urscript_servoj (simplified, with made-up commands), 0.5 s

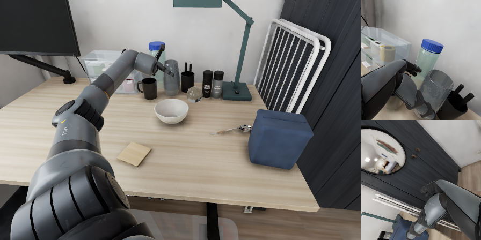R joints 20 48 -10 120 -131 42 -71, 578 -63 211, 37 93 -7, 89 -38 -24, 96, tips 17 -13 122, 29 106 124, 6 107 125, -18 107 121. L joints 14 78 9 53 -132 41 -93, 592 786 146, 80 7 -60, 8 -100 0, 96, tips 17 13 122, 29 -106 123, 6 -107 124, -18 -107 121. Torso joints 460. Camera 105 67 491, 51 61 -60, 77 -64 0
right: servoj([0.3522, 0.8420, -0.1753, 2.1017, -2.2912, 0.7254, -1.2314])
right: rq_move(0)
right: set_thumb([0.017, -0.013, 0.122])
right: set_index([0.029, 0.106, 0.124])
right: set_middle([0.006, 0.107, 0.125])
right: set_ring([-0.018, 0.107, 0.121])
left: servoj([0.2398, 1.3555, 0.1543, 0.9333, -2.2969, 0.7196, -1.6234])
left: rq_move(0)
left: set_thumb([0.017, 0.013, 0.122])
left: set_index([0.029, -0.106, 0.123])
left: set_middle([0.006, -0.107, 0.124])
left: set_ring([-0.018, -0.107, 0.121])
set_torso([0.460])

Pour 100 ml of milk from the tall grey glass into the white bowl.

right: servoj([0.3512, 0.8423, -0.1751, 2.1019, -2.2906, 0.7242, -1.2320])
left: servoj([0.5660, 1.2141, 0.0078, 0.6396, -2.3774, 0.6245, -1.7782])
left: set_thumb([0.017, 0.013, 0.121])
left: set_middle([0.006, -0.106, 0.124])
